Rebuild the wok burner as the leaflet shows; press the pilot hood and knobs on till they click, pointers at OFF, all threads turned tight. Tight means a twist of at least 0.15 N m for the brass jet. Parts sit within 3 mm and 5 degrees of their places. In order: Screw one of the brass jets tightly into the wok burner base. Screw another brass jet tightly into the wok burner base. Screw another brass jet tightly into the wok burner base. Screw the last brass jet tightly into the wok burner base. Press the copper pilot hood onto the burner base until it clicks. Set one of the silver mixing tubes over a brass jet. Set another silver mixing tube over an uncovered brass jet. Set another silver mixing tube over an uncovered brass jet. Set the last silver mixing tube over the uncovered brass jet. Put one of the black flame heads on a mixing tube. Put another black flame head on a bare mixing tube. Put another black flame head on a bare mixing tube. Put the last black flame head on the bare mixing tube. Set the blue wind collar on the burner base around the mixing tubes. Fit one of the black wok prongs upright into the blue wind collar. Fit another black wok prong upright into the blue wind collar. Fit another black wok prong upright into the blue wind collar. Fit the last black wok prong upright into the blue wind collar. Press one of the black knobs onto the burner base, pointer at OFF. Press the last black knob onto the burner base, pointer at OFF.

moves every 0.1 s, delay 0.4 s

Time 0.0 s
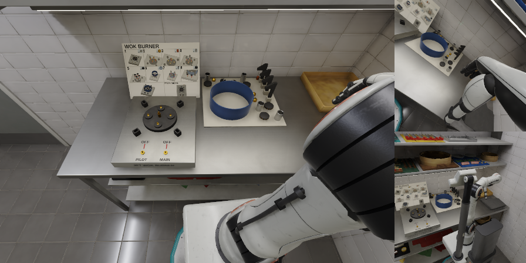C553 R625603338499600500491500600136t521485675i530648677m506649678r482650673l460647646e540531264

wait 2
Ri501500500m501500500r500485502l500497502
Ri503500500m502500500r501441491l502469509
Rm503500500r502417458l509424494
Ri502501500r503433425l510416454
Rr502472437l506449436
R499500500r501496469l501488453
Rr501500493l500502480
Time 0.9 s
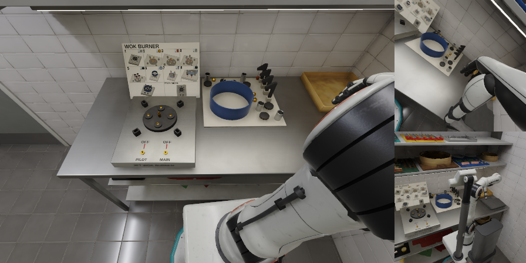C553 R625603338499600500491500600136t521485675i532648677m507649678r483604669l462623654e540531264

Ri501499500r500500497l501502492
R500497500t500505501i501495501m500495500
R500493500i500496500
R499493500t500505501m500495500
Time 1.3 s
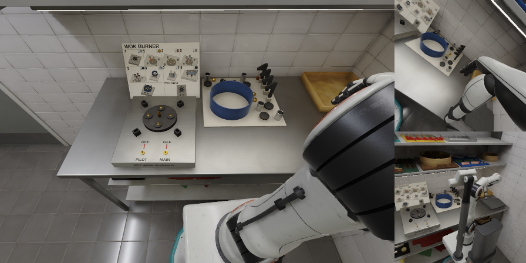C553 R625603338499600500491500600136t521484675i533648677m509649678r485557596l469554590e540531264

Rt500505501i500506498m500499500
Rt500512502i500504499m500496500r500501497l500500497
Rt499500500i501505498m500499500r501500500l501500500
Rt500503500i501506498m500497500r501500500l501500500
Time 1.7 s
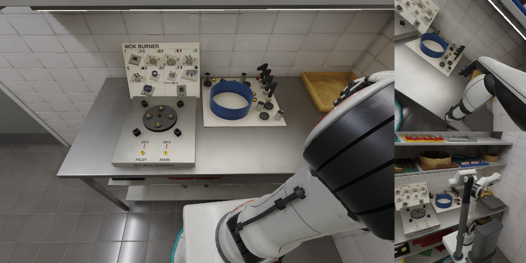C553 R625601338499600500491500600130t521489676i533637680m509645678r486557594l470556585e540531264

R498501504500499500500t500494499i501505498m500501500r500500502l500500502
R495503510500498499500l500500501
R489508522501496498500
R483514535502493498500
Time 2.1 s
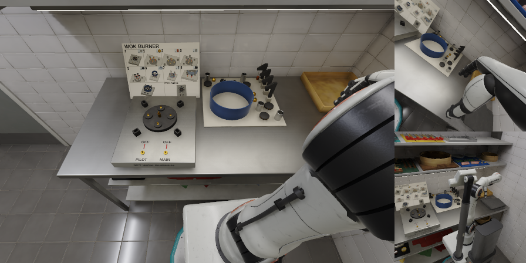C553 R625601338499600500491500600123t521495677i533637680m509642678r486557593l470555584e540531264

R478518546503491497500
R475520553503490496500
R473521555504490496500
R473522556505489497500
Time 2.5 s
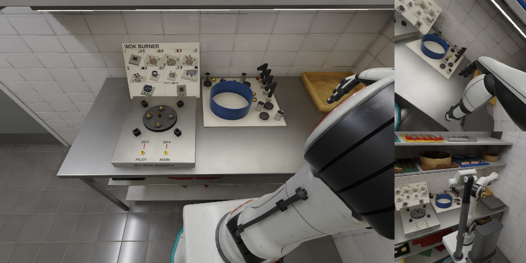C553 R622603345501600501486499599127t521491677i533636681m509642678r486557594l470555585e540531264

R473522555505489497500
R474521555505489497500
R473521555506489497500
R473521556506489497500
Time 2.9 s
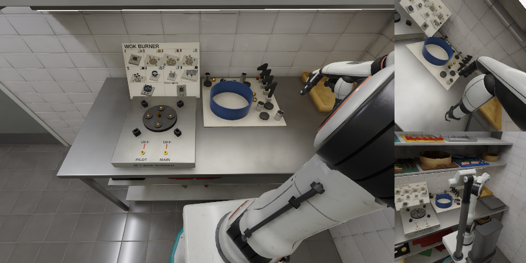C553 R611613368505600504471498596127t521491677i533636681m509642678r486557594l470555585e545532268

R474521555506489497500
R474522555506489498500
R474522555506489498500
R474521555507489498500
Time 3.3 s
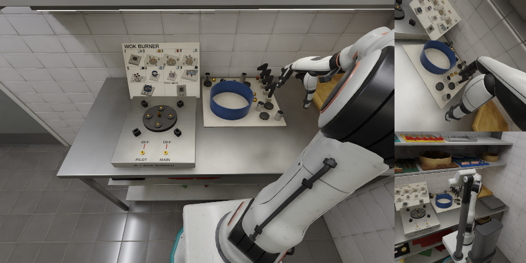C553 R600622392508599509455495589127t521491677i533636681m509642678r486557594l470555585e551534279

R473521555507489498500
R474522554506489498500
R475521554506489499500
R475521555507489499500
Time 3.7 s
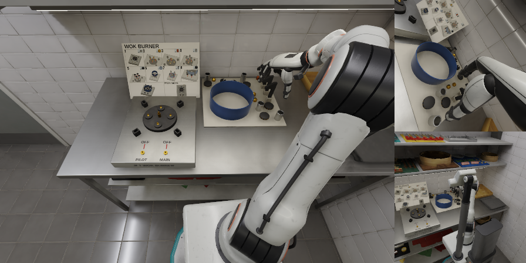C553 R590632417510598516441493580127t521491677i533636681m509642678r486557594l470555585e557540295

R476524553507489499500
R477529549506490499500
R482536539506492499500
R488539525505495500500
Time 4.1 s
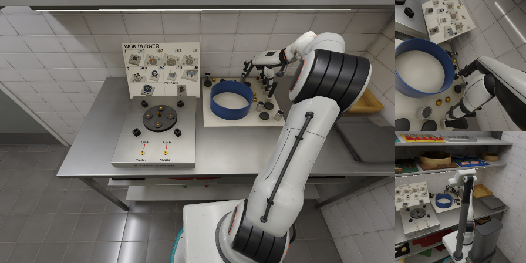C553 R579642441508597523428490569127t521491677i533636681m509642678r486557594l470555585e561551313

R494534512
R498524505503499500500
R500513501
hold
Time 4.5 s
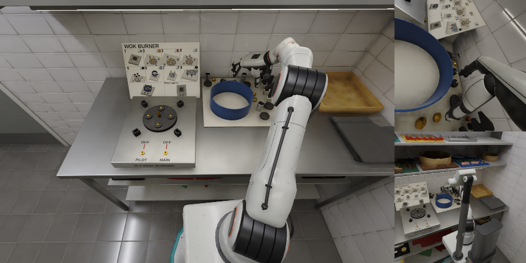C553 R570656460506595529419488558127t521491677i533636681m509643678r486557594l470555585e562569330

hold
hold
hold
hold
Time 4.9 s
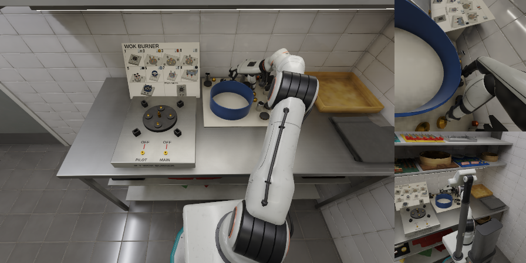C553 R569666462506595532418486556127t521491677i533636681m509642678r486557594l470555585e563576334

hold
R499498498
hold
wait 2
R505498498
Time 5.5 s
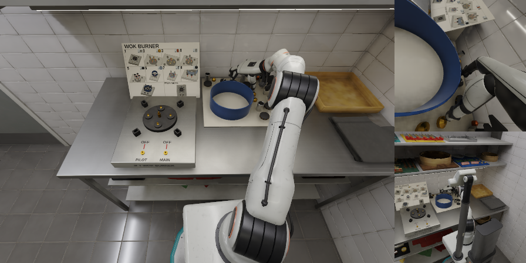C553 R569665462506595532419486556127t521491677i533636681m509642678r486557594l470555585e563575334

R510497497500500501500
R514497497
R514499498
R515499499
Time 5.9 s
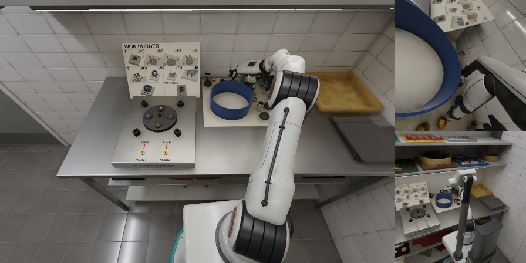C553 R569665462506595532419486556127t521491677i533636681m509643678r486557594l470555585e563575334

R514500500
R510505499
R505510499
R501511499
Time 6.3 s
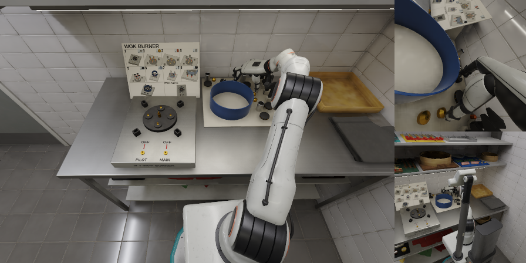C553 R575664462505595532419485556127t521491677i533636681m509643678r486557594l470555585e566577334

R500510499
R500505499
hold
hold
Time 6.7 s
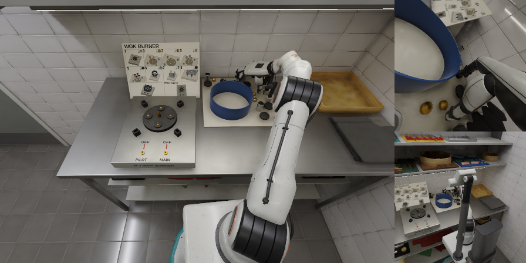C553 R579668462505595532419485556127t521491677i533636681m509642678r486557594l470555585e568580335

hold
R495499499
R491499499
R488498499
R488499499
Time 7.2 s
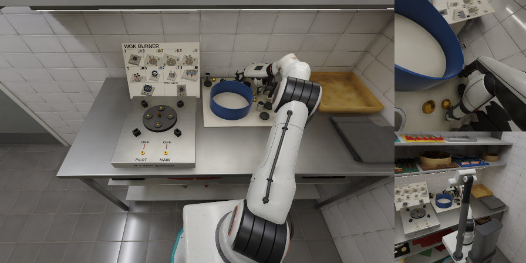C553 R579670462505595532419485556127t521491677i533636681m509642678r486557594l470555585e568581335

R487499499
R487499498
R487498499
R489498499
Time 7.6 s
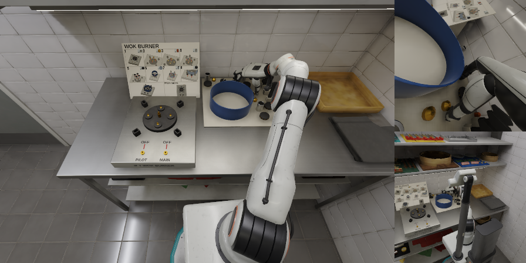C553 R575670462505595532419485556127t521491677i533636681m509643678r486557594l470555585e567580335

R492498499
R497495499
R499488499
R500482499
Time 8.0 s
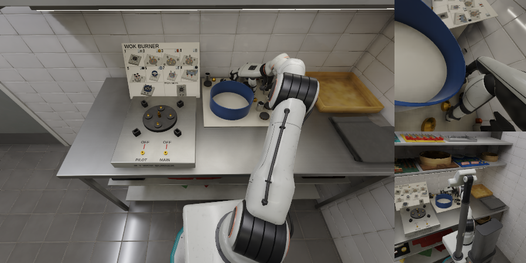C553 R570670462505595532419485556128t521490677i533636681m509642678r486557594l470555585e564577335

R500481499
R500486499
R500492499
hold
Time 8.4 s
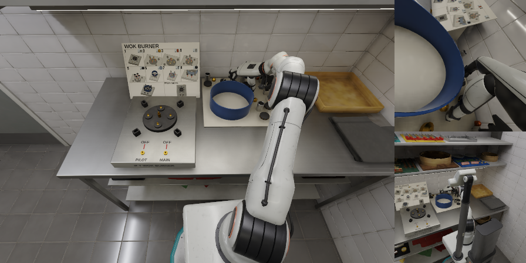C553 R569667462505595532419485556128t521490677i533636681m509642678r486557594l470555585e563576334

hold
hold
Rt500506500i500505497m500494500
R500498499t500511500i500500497m500489500
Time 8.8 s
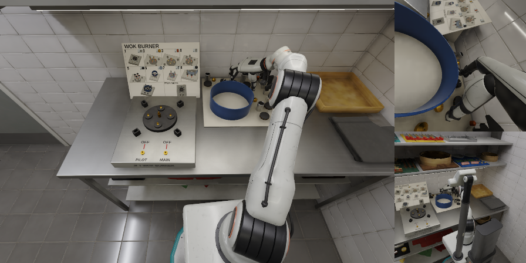C553 R569662462505595532419485556128t521490677i533636681m509642678r486557594l470555585e563574333

R500496499t500511500i500496498m500488500
R500495499t500511500i500492499m500488500
R500495499t500511500i500488500m500488500
R500495498499500500500t500510500i500488500m500488500
R500494498t500510500i500488500m500488500
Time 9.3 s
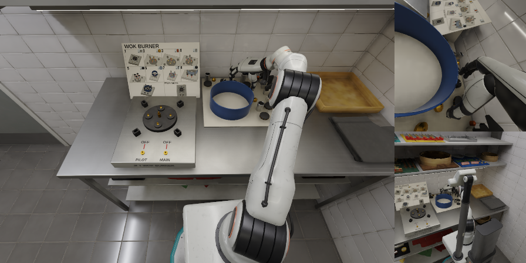C553 R569662462505595532419485556115t521499677i533637678m509634678r486557594l470555585e563574333

R500494498499501500500t500509500i500488500m500488500
R501494498499501500500t500509500i500488500m500488500
R502494497498501500500t500509500i500488500m500488500
R503496496497502501500t500509500i500488500m500488500
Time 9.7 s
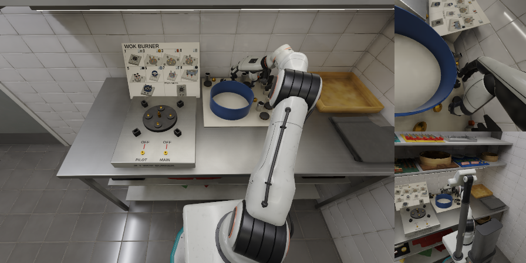C553 R569660461505595531419486556087t521513677i533623678m509618678r486557594l470555585e563573333

R503497496496503501500t500510500i500488500m500495500
R505499495495504501500t500510500i500495500m500495500
R506501494494504501500t500509500i500495500
R507502493494504501500t500504500
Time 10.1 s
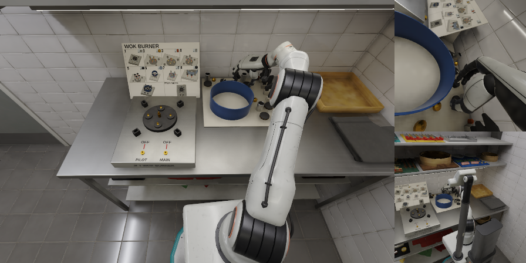C553 R570658461505596529420487558059t521524677i533607678m509602678r486557594l470555585e563573333

R506501493494505502500t500503499m500498499
R506501493494505502500t501509498i500495499m500495499r500500497l500500497
R507502493493504502500t500501500i500499500m501500500r499500500l501500500
R507502493493504501500r500500501l500500501
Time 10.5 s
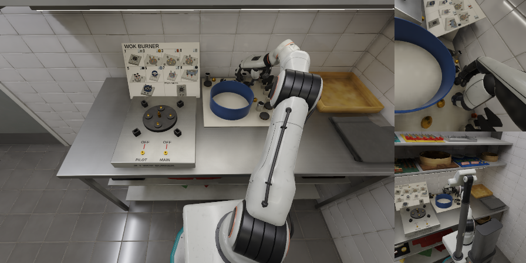C553 R572658458505598521423490564039t521536677i533597678m509596678r486557594l470555585e563574333

R506502493494504501500m500503501
R505501493495504502500
R506501494495503502500
R504502495496502501500
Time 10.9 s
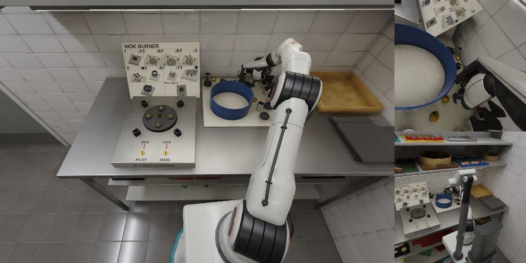C553 R575660455503599511428495569032t522540676i533594678m509593677r486557593l470555584e565576334

R503503497497502501500
R501503497498502501500
R501504497
R501504498499500500500
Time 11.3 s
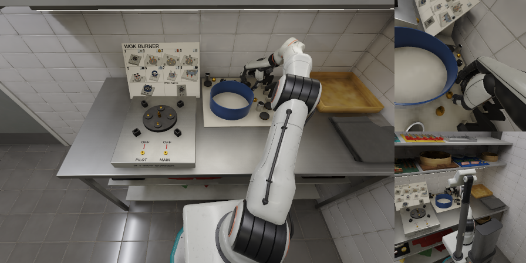C553 R577661452501600503432499573036t521538677i533594678m509595678r486557594l469555585e566578335

R501504499
R500504499
R499502499
hold
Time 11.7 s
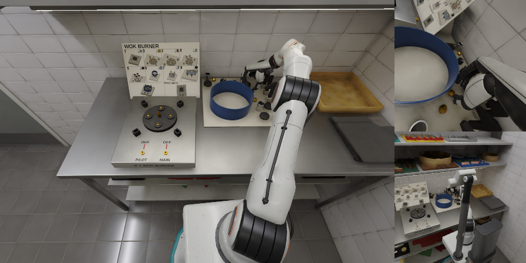C553 R578663451500600500434500575036t521538677i533594678m509595678r486557594l469555585e567580335

R499500499
hold
R500499499
hold
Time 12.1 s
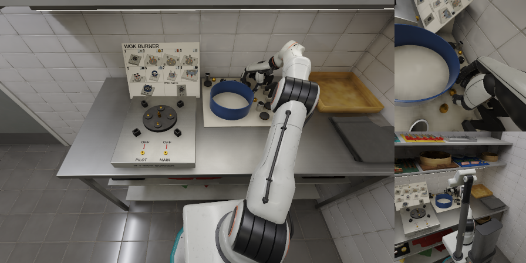C553 R578665451499600499433500575036t521538677i533594678m509595678r486557594l469555585e567581336

hold
R499504499
R499509499
R499512498500501500500
R499513498
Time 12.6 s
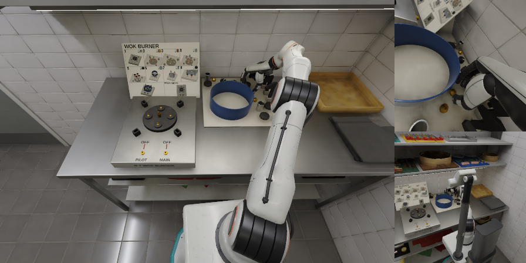C553 R578665451500600499433500575036t521538677i533594678m509595678r486557594l469555585e567581336

R500512499
R500510499
R500505499
hold
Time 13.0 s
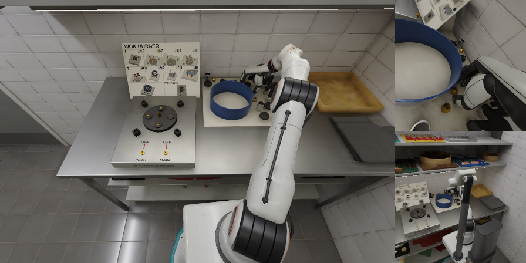C553 R578669451499600499434500575036t521538677i533594678m509595678r486557594l469555585e567582336

hold
Rt500506500i500495500m500495500
hold
Rt500506500i500495500m500494500
Rt500506500i500495500m500494500
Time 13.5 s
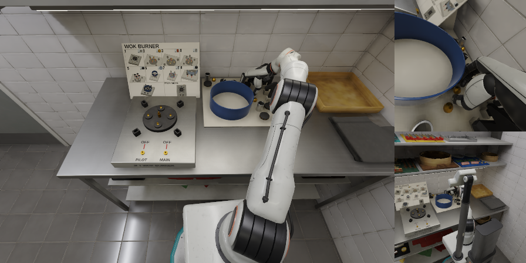C553 R578672451500600499434500575035t521538677i533594678m509595678r486557594l469555585e568583337

Rt500506500i500495500m500494500
Rt500507500i500495500m500494500
Rt500508499i500495500m500494500
Rt500505498i500499499m500499499
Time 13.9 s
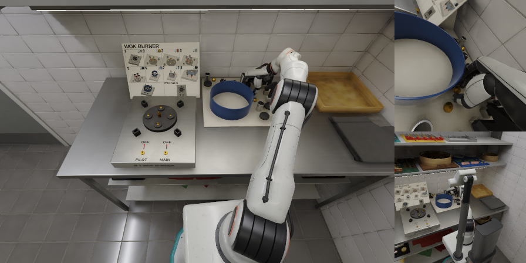C553 R579672451500600499434501575026t522542677i533589678m509589678r486557594l469555585e568583337

Rt500507498i500498499m500498498r500500497l501500497
Rr500500496l501501496
Rr500500496
Rr500500496l500501496
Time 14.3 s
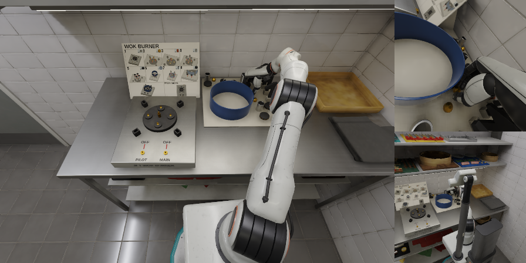C553 R578672451500600499434501575018t521545678i534584679m509583679r486557594l469555585e567583337

hold
Ri499498499r500501497l500501497
hold
R499498499t501507498r499502498
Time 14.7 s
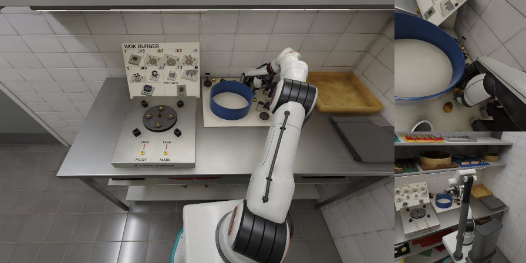C553 R578672451500600499434501575018t521545677i534585678m509584678r486557590l470556581e567583337

R499491499
R499476499
R500458499501500500500
R497447498
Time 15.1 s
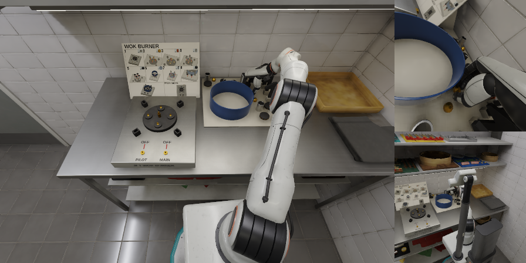C553 R578672451500600499434501575018t521545677i533585678m509584678r486558586l469558578e567583337

R491441496
R481447491499501500500
R470461486499502500500
R461478482499503500500
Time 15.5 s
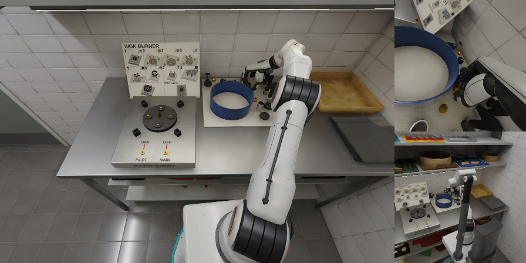C553 R578660451500600500434500575018t522546677i534585678m509584678r486559585l469558577e567580335

R456490481500503500500
R453497479500503500500
R448499476499503500500
R444499475500504500500
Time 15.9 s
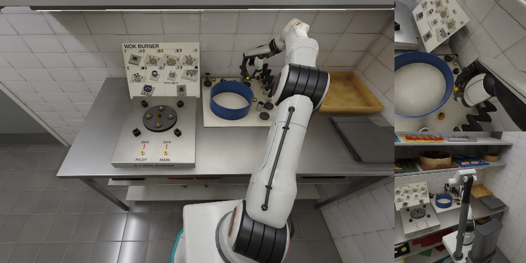C553 R569641447500600500436500577018t522546677i534585678m509584678r486559585l469558577e562568329

R442500474500504500500
R442500473500503500500
R441500473499504501500
R442500474499504501500
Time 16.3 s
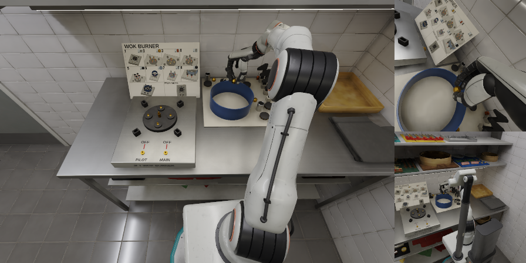C553 R547640438500600499440501580018t522546677i534585678m509584678r486559585l469558577e551553318

R442500474500504500500
R442500474500504500500
R442500474500503500500
R442501474500503501500
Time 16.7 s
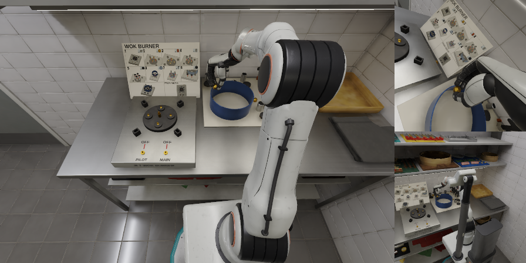C553 R522641427500600499446501584018t522546677i534585678m509584678r486559585l469558577e541543306

R443500474500504501500
R443500474500504501500
R445500475499503501500
R447500476499503501500
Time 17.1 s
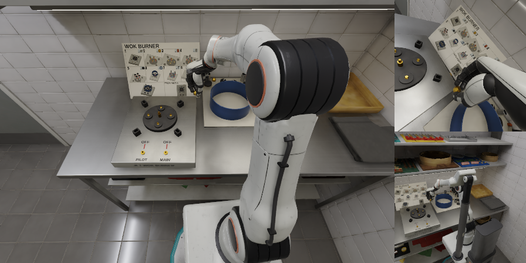C553 R497641416501600499451501587018t522546677i534585678m509584678r486559585l469558577e533538296

R448500476500504501500
R447500475500504501500
R446500475500503501500
R451503478500503501500
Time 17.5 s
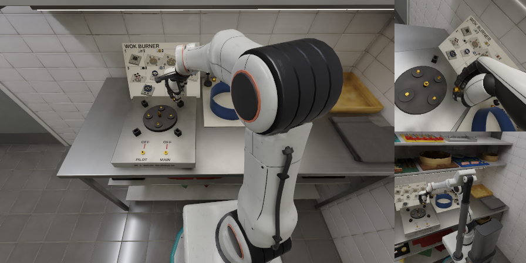C553 R472642405500600499456501590018t522546677i534585678m509584678r486559585l469558577e527536291

R463508482500503501500
R479512489
R492514495
R499510499
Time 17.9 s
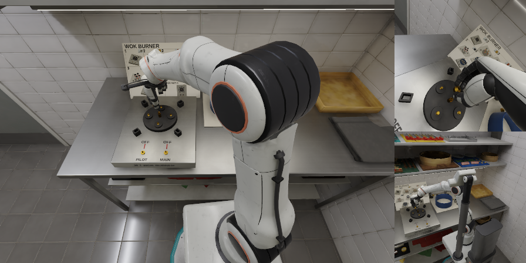C553 R449643395500600499461501592018t522546677i534585678m509584678r486559585l469558577e521537289

R502504500
R502500499
hold
hold
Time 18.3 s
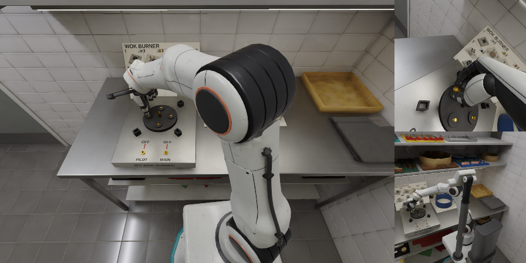C553 R441648391500600499463501593018t522546677i534585678m509584678r486559585l469558577e516538290

hold
hold
R502499500500501500500
R503498500
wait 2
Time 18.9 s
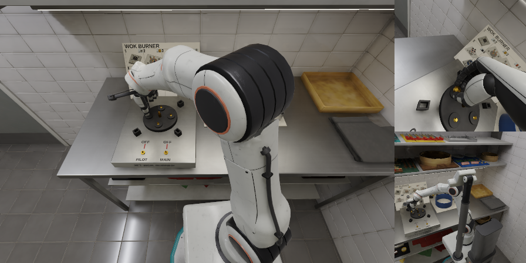C553 R441649391500600499463501593018t522546677i534585678m509584678r486559585l469558577e516539290

hold
R502501497
R504503496499499499500
R504504497
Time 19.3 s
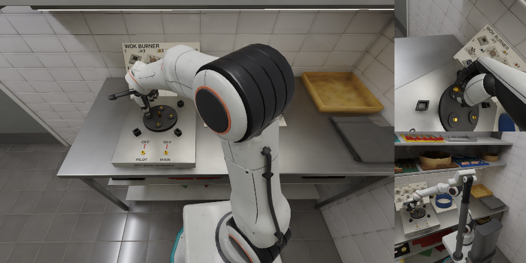C553 R441649391500600499464501593018t522546677i534585678m509584678r486559585l469558577e516538290

R502503499
R501503499
R501502499
R501502499t500505499i500497499m500496499
hold
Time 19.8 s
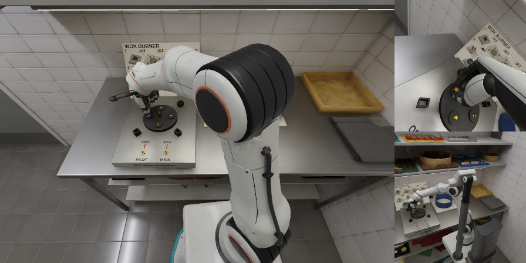C553 R442650391501600498463502593018t522546677i534585678m509584678r486559585l469558577e516539291

hold
Rt500503499i500499500m500499499
Rt500501500i500501500m500501500
Rt500499500
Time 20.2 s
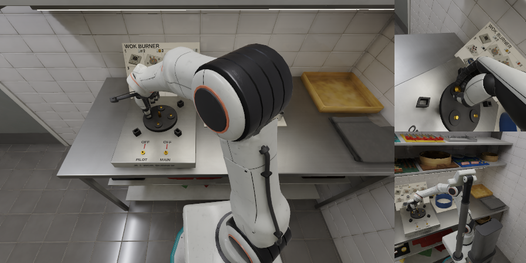C553 R442652391501600498463502593017t522546677i534585678m509584678r486559585l469558577e515539291

Rt500498500i500502500m500502500
Rt500498500i500503500m500502500
Rm500502500
Ri500501500
hold
R496499499m500501500r500500501l500500501
R486500500501500500500r500500503l500500502
R481501497t500501500
R482501491r500500503l500500502
